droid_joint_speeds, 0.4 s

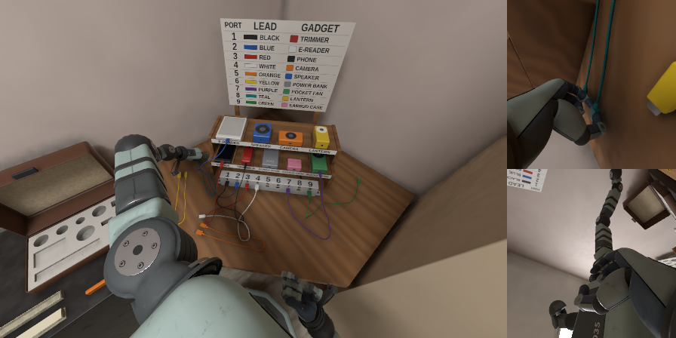R joints -6 29 130 111 23 -64 29, 230 8 1011, 13 1 99, -20 98 1, 14, tips 15 21 91, 14 58 92, 6 36 62, -9 34 55. L joints 96 71 -5 52 -45 -12 -94, 413 681 802, 31 46 -83, -84 54 -1, 5, tips 15 -26 90, 16 -50 92, 5 -36 56, -8 -34 51. Torso joints 733. Base. Head 40 49. Camera 111 52 1463, 50 42 -76, 64 -77 0

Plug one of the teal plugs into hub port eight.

[0.00, 0.00, 0.00, 0.00, 0.00, 0.00, 0.00, 0.83, 0.000, 0.000, 0.000, 0.000, 0.000, 0.000, 0.000, 0.000, 0.000, 0.000, 0.000, 0.000, 1.02, -0.09, -0.99, 0.40, -0.04, 0.01, 0.00, 1.00, -0.002, 0.001, 0.001, -0.001, -0.001, 0.001, 0.000, -0.003, -0.006, 0.000, -0.003, -0.003, 0.000, 0.000, 0.000, 0.000, 0.00, 0.00]
